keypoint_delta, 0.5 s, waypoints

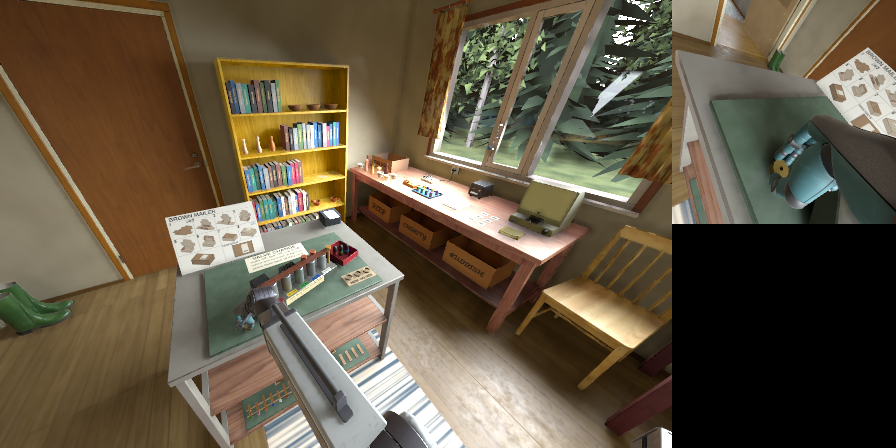R -341 769 539, 0 100 0, -86 0 51, 18, tips 15 30 121, 23 62 123, 6 64 123, -9 29 70, -16 30 59. Base. Camera 797, 0 51 86, 100 0 0

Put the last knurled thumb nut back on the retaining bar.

R500493500487499508512499493t501514495i499494499m500492497r500500494l500500498 B500500500
